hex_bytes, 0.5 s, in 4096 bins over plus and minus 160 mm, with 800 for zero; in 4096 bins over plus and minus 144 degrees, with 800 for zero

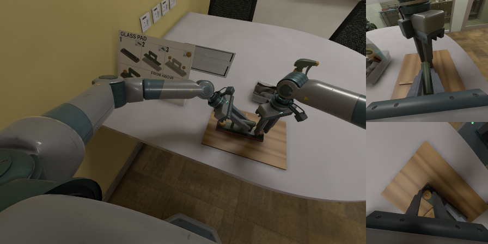R 346 611 411, 0 100 0, -97 0 -25, 33. L 281 592 431, 78 57 -25, -30 0 -95, 24. Base. Head 22 53. Camera 661, 0 80 60, 100 0 0

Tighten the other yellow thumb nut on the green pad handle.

80080080080080082ABDD800800800800800800FF5800800800800800
